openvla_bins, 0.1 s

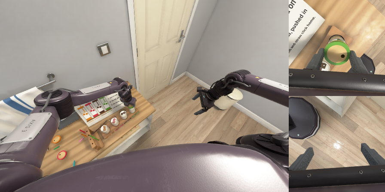R 352 68 664, -26 52 81, 17 -80 57, 110. L -114 72 798, 5 45 89, 94 27 -19, 57. Base. Camera 832, 0 -58 -82

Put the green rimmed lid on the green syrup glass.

128 128 128 128 128 128 255 128 128 129 122 126 130 110 128 128 128
